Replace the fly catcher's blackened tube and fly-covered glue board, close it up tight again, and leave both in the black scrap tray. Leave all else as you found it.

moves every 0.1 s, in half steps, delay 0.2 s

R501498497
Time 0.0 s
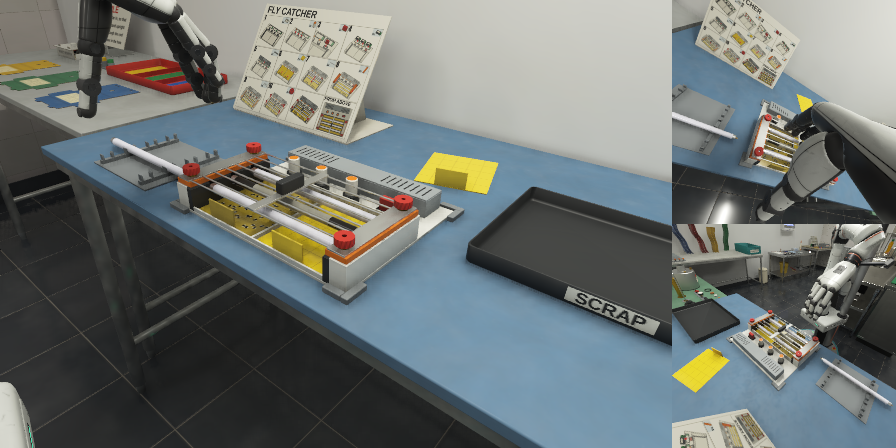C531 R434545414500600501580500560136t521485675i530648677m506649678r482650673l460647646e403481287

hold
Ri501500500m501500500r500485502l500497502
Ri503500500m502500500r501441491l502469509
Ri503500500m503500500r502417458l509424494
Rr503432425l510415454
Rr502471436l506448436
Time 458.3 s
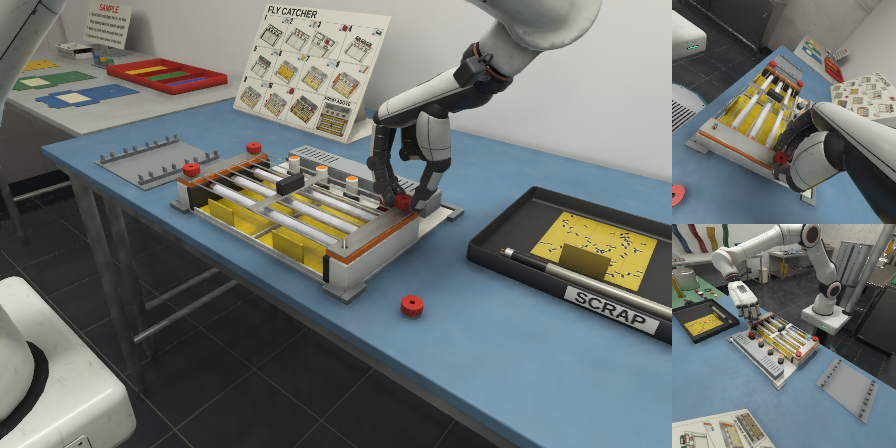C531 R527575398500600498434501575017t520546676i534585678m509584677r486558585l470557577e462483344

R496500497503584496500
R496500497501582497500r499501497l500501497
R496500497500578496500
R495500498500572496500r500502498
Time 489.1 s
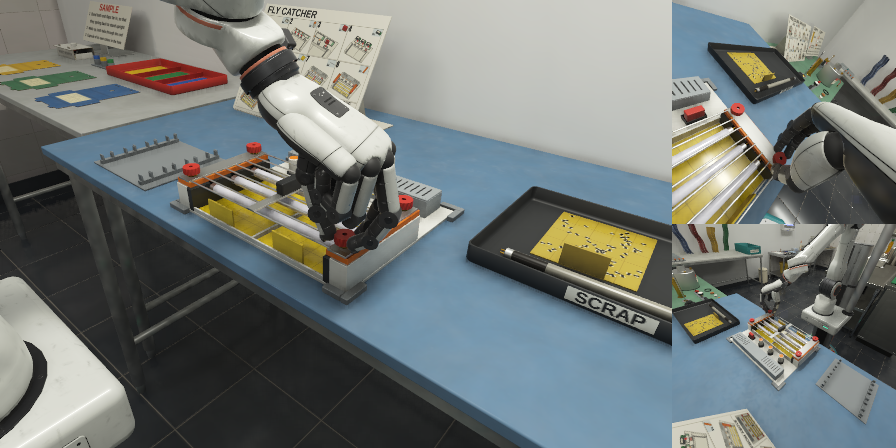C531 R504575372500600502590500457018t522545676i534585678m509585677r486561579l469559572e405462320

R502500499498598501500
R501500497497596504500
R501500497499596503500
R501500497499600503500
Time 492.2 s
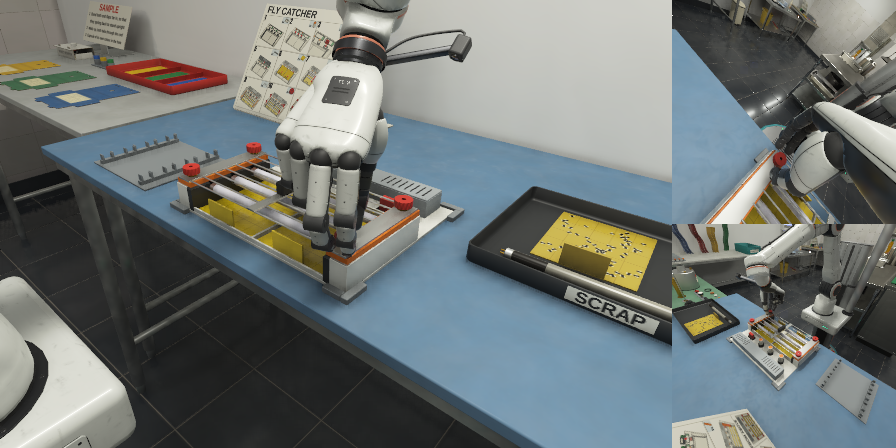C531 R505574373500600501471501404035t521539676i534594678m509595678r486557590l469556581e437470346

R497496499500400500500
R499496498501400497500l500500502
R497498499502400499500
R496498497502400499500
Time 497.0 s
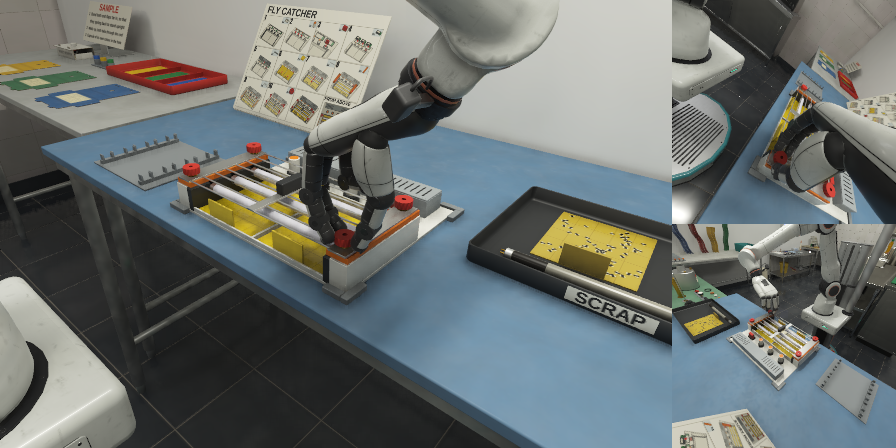C531 R505575372500600500424500565020t521546676i533587678m509587677r486557590l470557581e442469331

R497498499499570498500t501511497i500496499m499494498r500501496l500501497
R497500499499586498500t501512497i499495499r499501496l500500497
R497500499501590497500t501514496i499494499m500493498r499501496l500501497
R496498500503590496500m500493498r499501497l500501497
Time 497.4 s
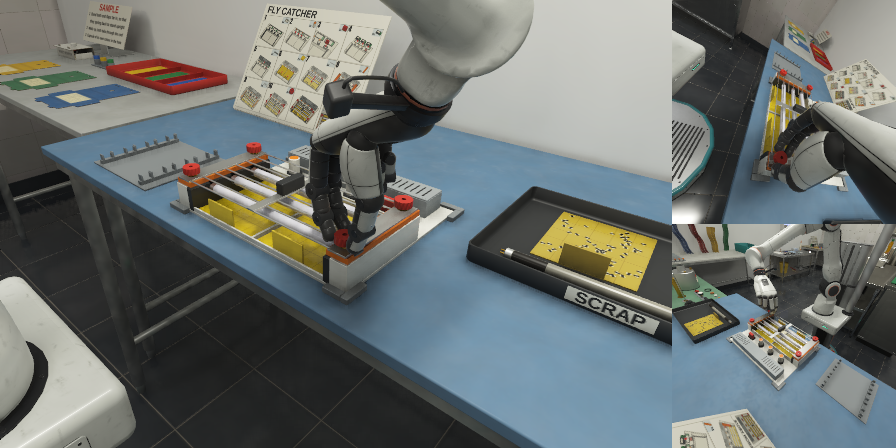C531 R505575372499600498456501590019t521546676i534587677m509587677r486558585l470558576e436466328

R496500500503584496500r500501497
R498500501500578496500t502514496r500502498l500501498
R498500501498572496500
R498500501500564496500
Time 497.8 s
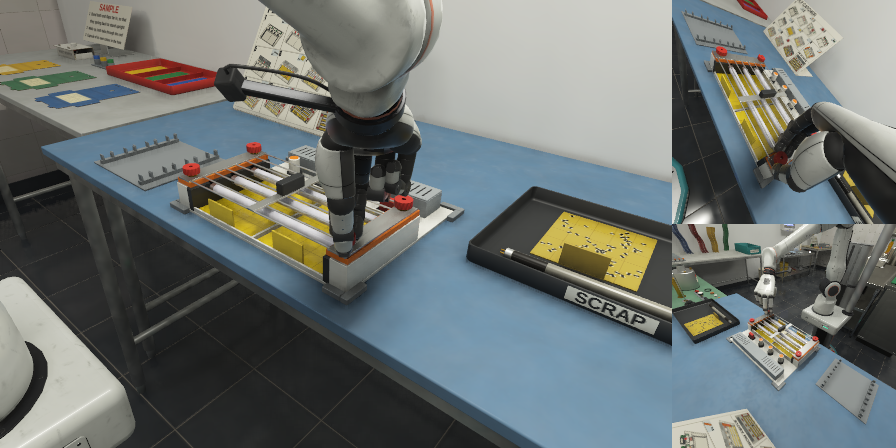C531 R504575372498600499520501598019t520546676i533586678m509587678r486559581l469559573e417462324

R498500501500556496500r499502499
R498500501498548496500
R500500500499542498500
R500500500499536498500
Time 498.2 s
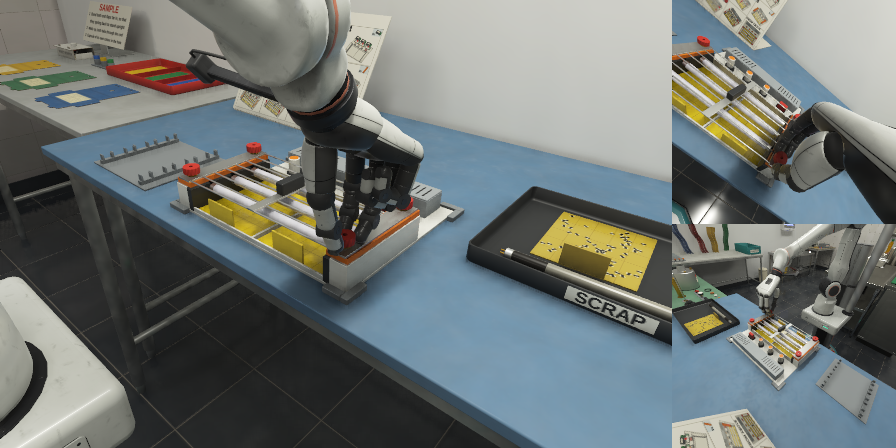C531 R504575372499600500562501579019t520546676i533586678m509587678r486561579l469560572e402462321

R500500500499530498500
R500502500499528498500
R500500500499526498500
R500500500497524499500
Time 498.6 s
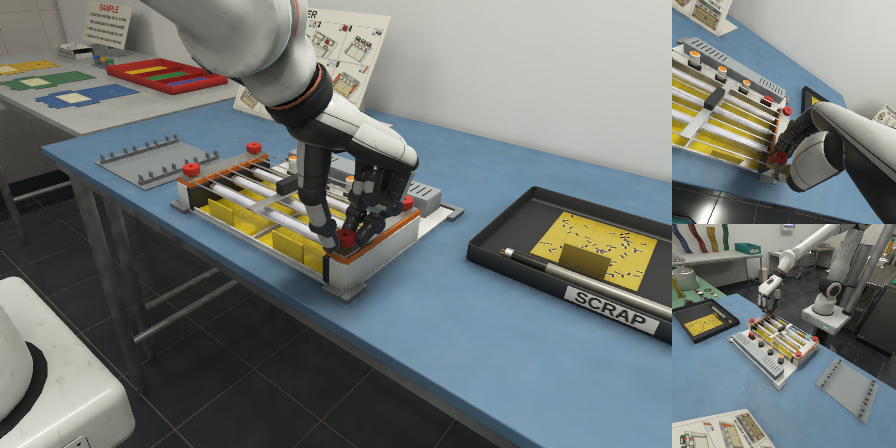C531 R504575372499600500580501560019t521546676i533586678m509587678r485561579l469560572e396463319

R500502500497522499500
R500500500499522498500
R500500500499522498500
R500502500500522500500
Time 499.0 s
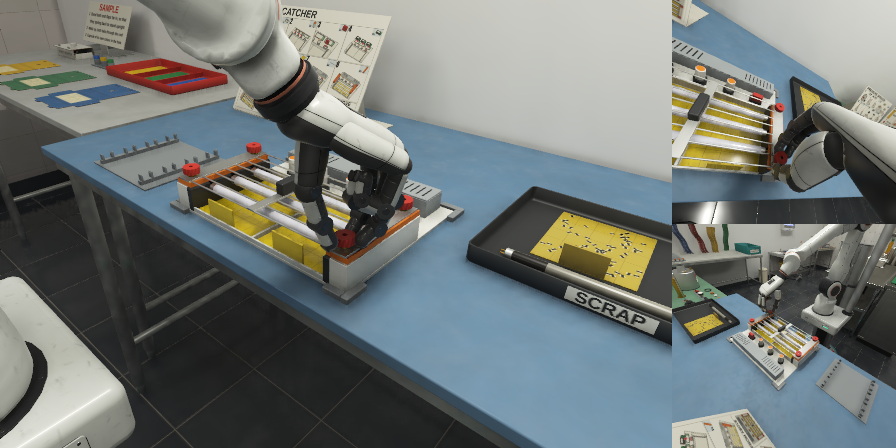C531 R504575372499600500590501544019t521546676i533586678m509587678r485561579l469560572e394463317

R502500499498524501500
R502500499498526501500
R502502499500528500500
R501500497500534500500
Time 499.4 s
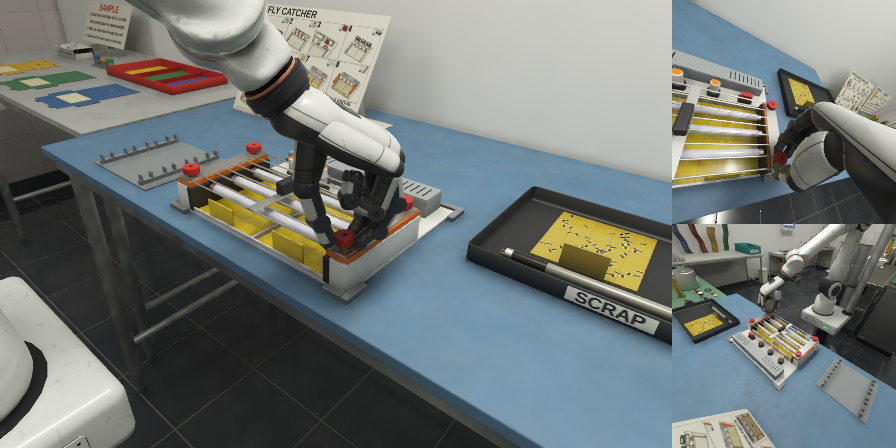C531 R504575372499600500596501528019t521546676i533586678m509587678r485561579l469560572e393463315

R502500499497540499500
R502500499497548499500
R502500499497562499500
R502500499498574501500
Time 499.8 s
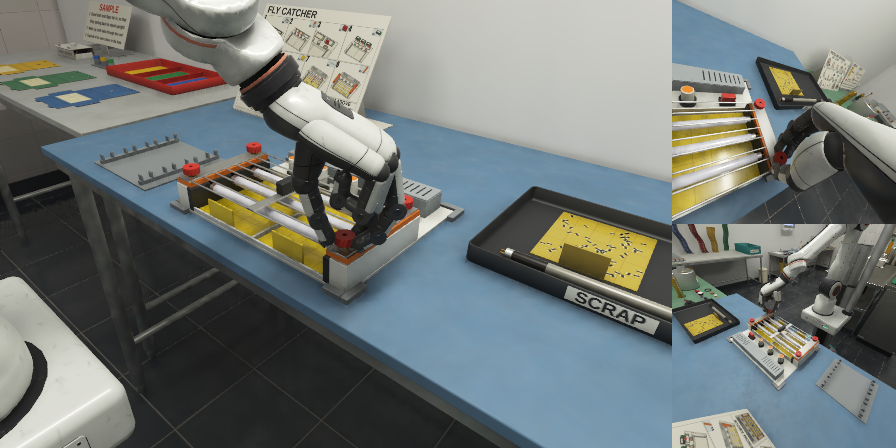C531 R504575372499600500600501500019t521546676i533586678m509586678r485561579l469560572e396463315

R502500499498584501500
R502500499498592501500
R503500501498596501500
R502500499498598501500
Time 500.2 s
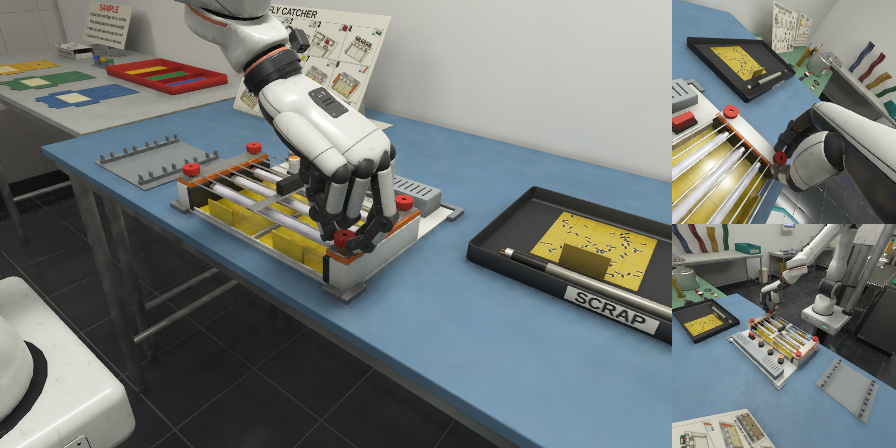C531 R504575373500600501583501445019t521546676i533585678m509586678r485561579l469560572e406462321

R504500498499600503500
R504500498499600503500t503515495i499497498
R502500499499598503500
R502500499500598504500
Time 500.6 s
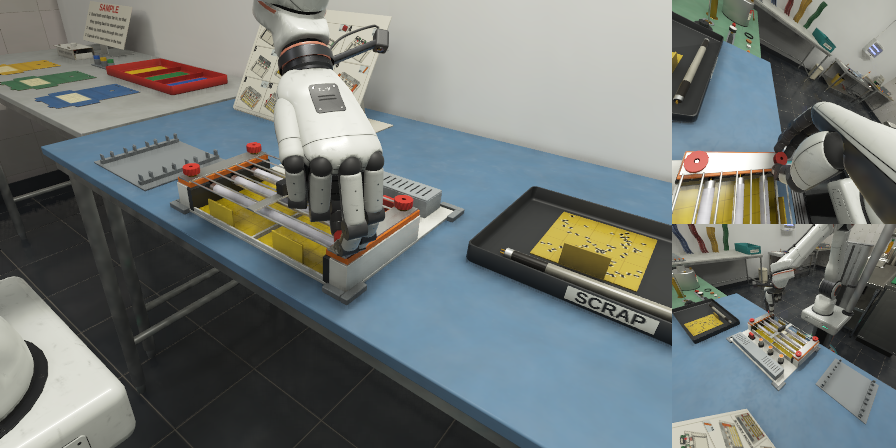C531 R504575373501600501524501403019t520546676i533585678m509586678r485561579l469560572e422464337

R501500497502600504500
R501498497501598502500
R501498497501596502500
R501500497503596501500
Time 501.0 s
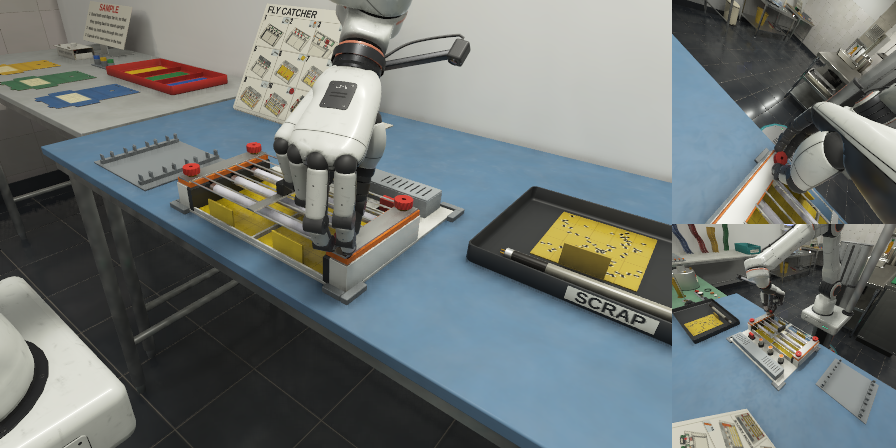C531 R505575373501600500451500413019t520546676i533586677m509586678r485561579l469560572e438470347

R501500497504592500500
R501498497504582500500
R499498498504558503500t504514497m500492497
R499498498504532500500
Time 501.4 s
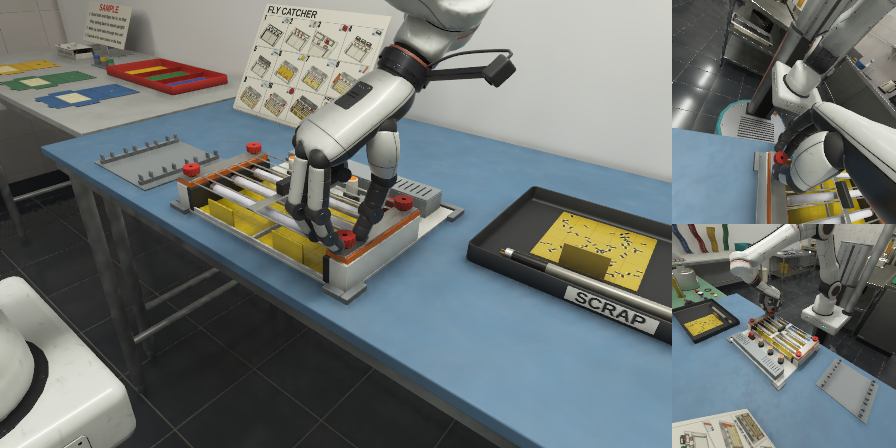C531 R505576373501600498406501465019t521547676i533586677m509587678r485561579l469560572e448474345

R499498498504514500500
hold
hold
Rt502512497i500496499m499494497
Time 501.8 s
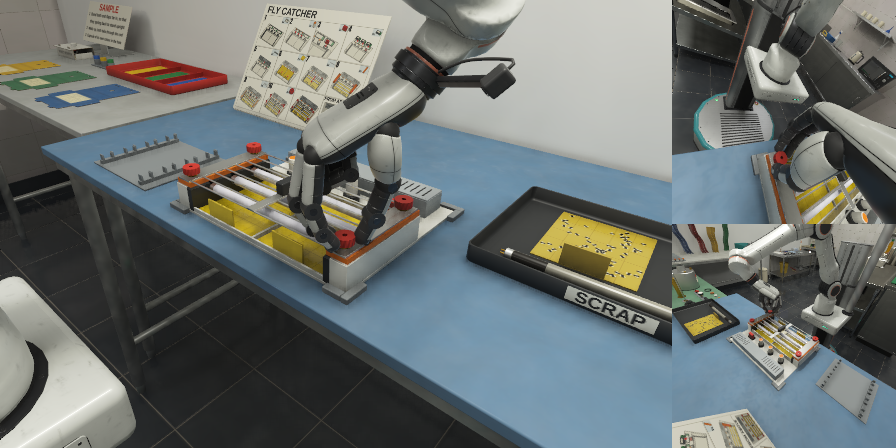C531 R505575372500600499401500487019t521546676i533586677m509587678r485561579l469560572e450475342

Rt501505499i500498500m500497499
Rt500499500i500501500m500501500
R499498498502496499500t500499500
R500498500502482499500t500498500i500502500m500502500
R500496500500462500500t500498500i500502500m500502500
R498496501500434500500t500495500i500505500m500505500r500500501l500500501
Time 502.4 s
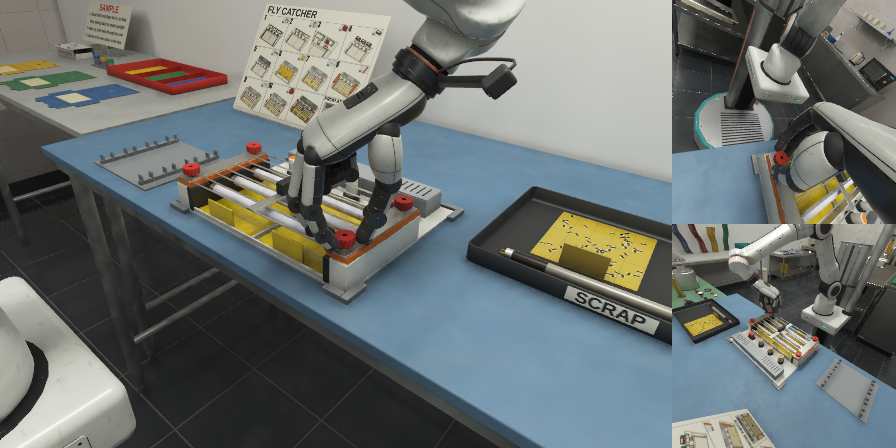C531 R505575372501600500401501484022t521545677i533588677m509588678r485561579l469560572e449474342

R498494501500412500500t500495500i500506500m500506500r500499502l500499502
R498494501500402500500m500504500r500497509l501497507
R498494501498400501500r500498506l502497509
R496496500498400501500r501496506l501499505
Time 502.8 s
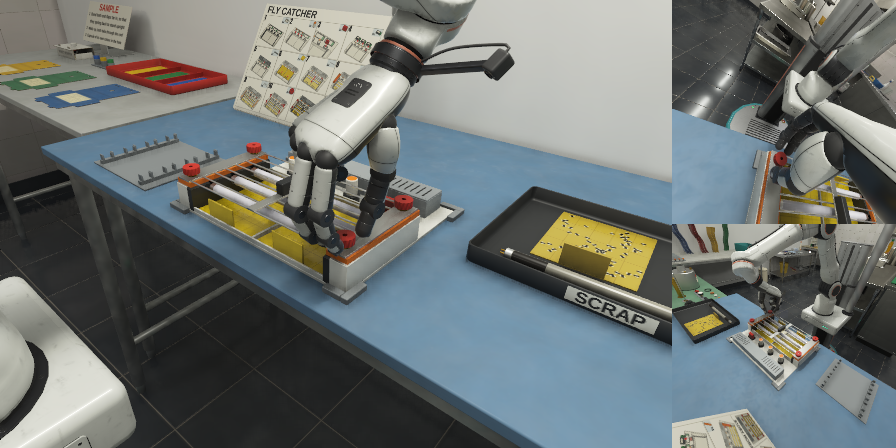C531 R505575372501600501424501435033t521540677i533594677m509594678r486560581l468559574e446474346

R497496499498398501500r501498505l500500504
R497496499499398498500
R497498499499400498500
R497498499500400500500r499501502l501499501
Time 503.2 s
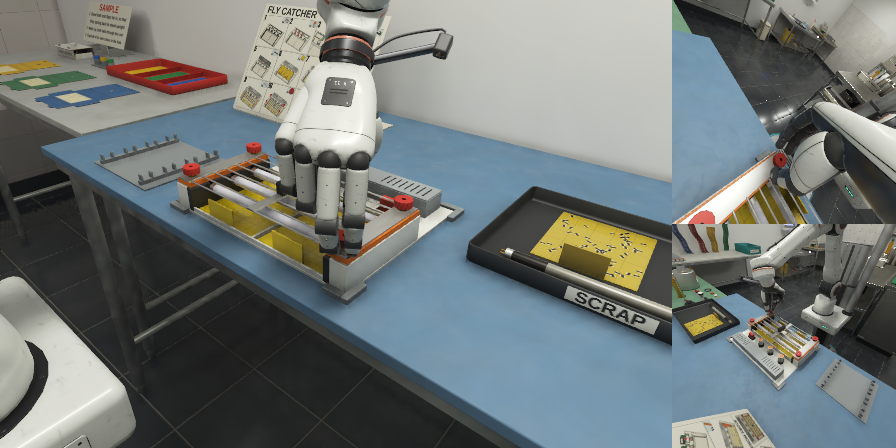C531 R505574372499600501491501400035t521539677i534595677m509595678r487556590l469557582e434469345

R497498499500398500500r499501502l501499501
R496498500502398499500l501499501
R496498497502400499500r500500501
R496498497502402499500l500500501
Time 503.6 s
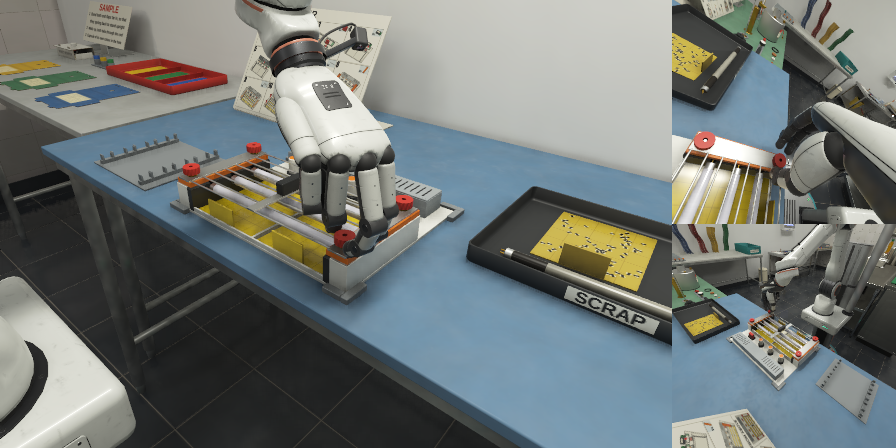C531 R505574373499600500563501422035t521539677i533595677m509595678r486557593l470556584e418463333

R496498497502404499500
R497498499504418498500
R497498499504434500500
R497496499504448500500
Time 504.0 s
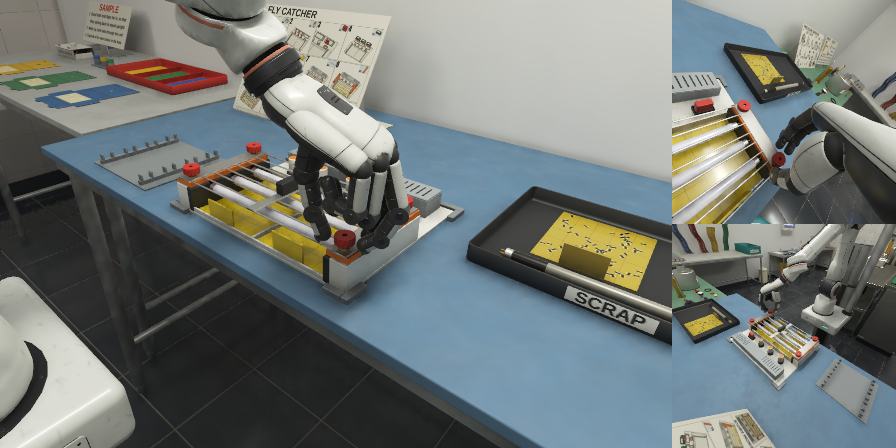C531 R504574372498600498599501484035t521539677i533595677m509595678r486557594l469556585e402462318

R499496498504456498500
R502498499504462498500
R502498499502468499500
R501498497502472499500
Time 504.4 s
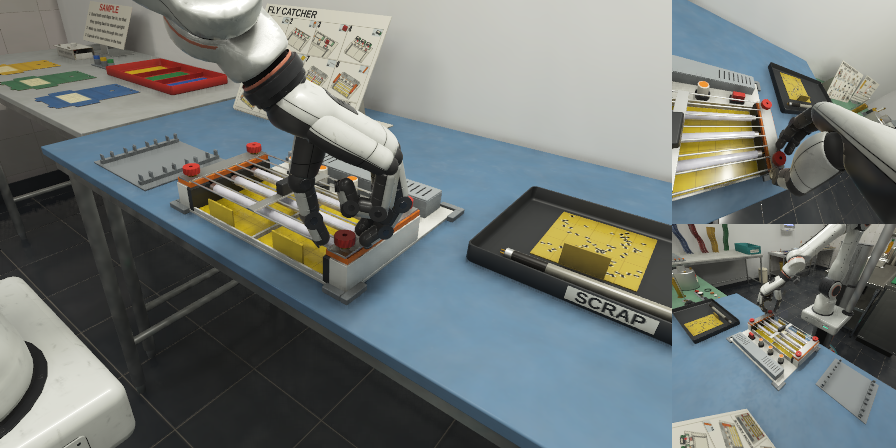C531 R504574372499600499597501523035t521539677i533595677m509595678r486557594l469556585e394463315

R499498498503474501500
R500498500503474501500
R503498501503476501500
R502500499503474501500
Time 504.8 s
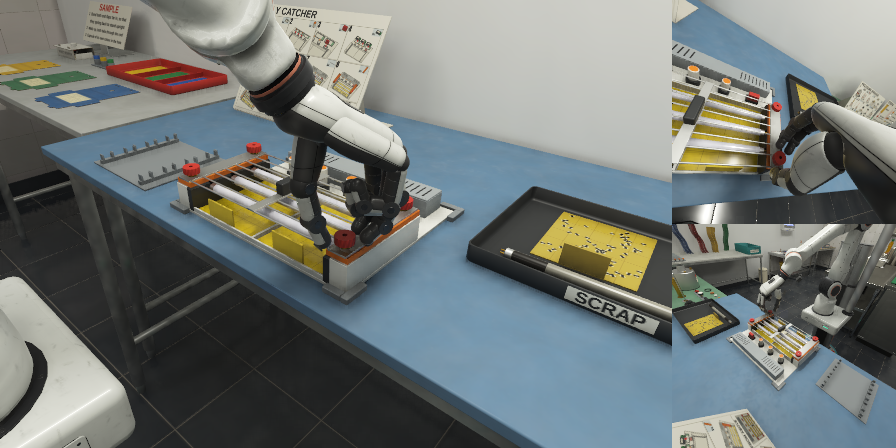C531 R504574372499600499590501543035t521539677i533595677m509595678r486557594l469556585e393463316

R500500500503472501500
R500500500502468499500
R500498500500464500500
R499498498501460502500
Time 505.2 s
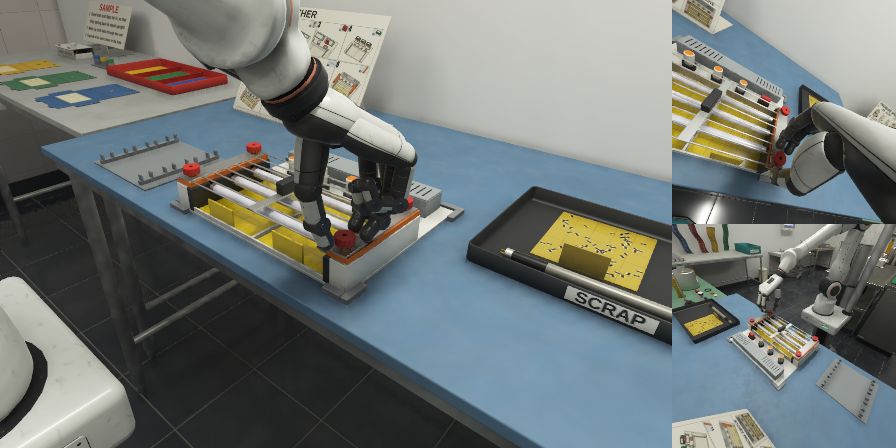C531 R504574372500600499579501561035t521539677i534595677m509595678r486557594l469556585e394463318

R502498499503454501500
R502500499503444501500
R502500499501436502500
R502500499502428504500
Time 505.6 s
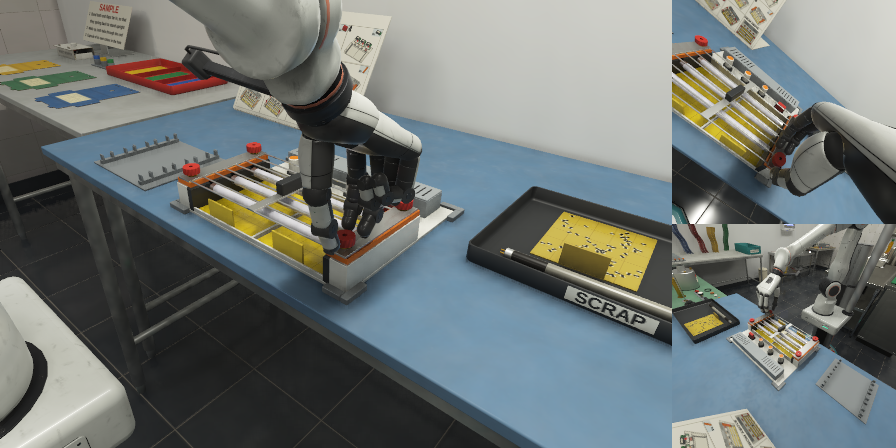C531 R504574372501600499554500584035t521539677i533595677m509595678r486557594l469556585e400462321

R501502497500418504500
R501504497499408503500
R501504497499404503500
R501506497500404504500
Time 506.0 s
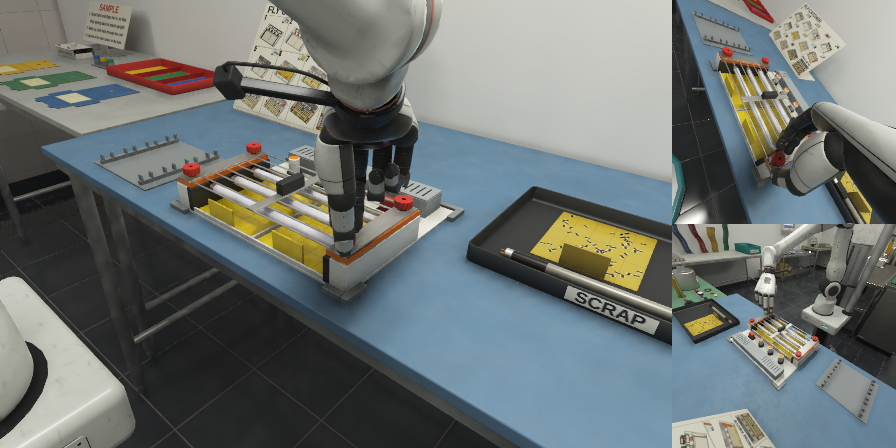C531 R505574372502600499499501600035t521539677i533595677m509595678r486557594l469556585e416462324

R500508500498408505500
R500506500496430505500
R500504500496454505500
R499502498497476504500
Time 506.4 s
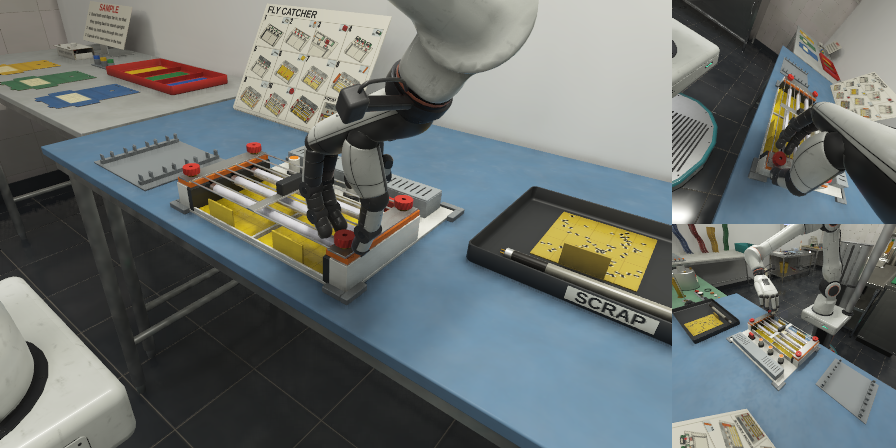C531 R505575372502600501434501575035t521539677i533595677m509595678r486557594l469556585e436467329

hold
R498500496i500500501
hold
hold
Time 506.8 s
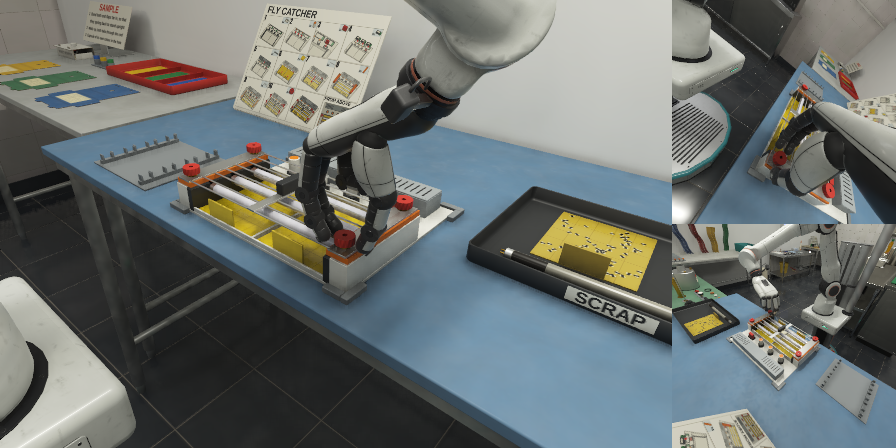C531 R505575372501600500423501564035t521539677i533595678m509595678r486557594l469556585e442469331

hold
Rt500504500i500495500m500495500
Rt500505500i500494500m500490500
Rt500505500i500494500m500495500
Rt500504500i500494500m500495500
Rt500504500m500499500
